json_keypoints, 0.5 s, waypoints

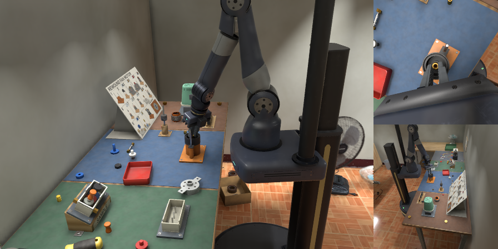R 323 -106 100, 20 -28 -94, -82 -57 0, 15. Base. Camera 344 1082 668, 0 -92 -40, -100 2 -5
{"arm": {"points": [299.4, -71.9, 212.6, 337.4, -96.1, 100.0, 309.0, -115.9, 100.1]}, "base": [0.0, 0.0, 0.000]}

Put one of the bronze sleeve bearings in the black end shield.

{"arm": {"points": [292.2, -77.4, 208.6, 328.5, -99.9, 96.0, 314.3, -114.0, 96.0]}, "base": [0.0, 0.1, 0.000]}
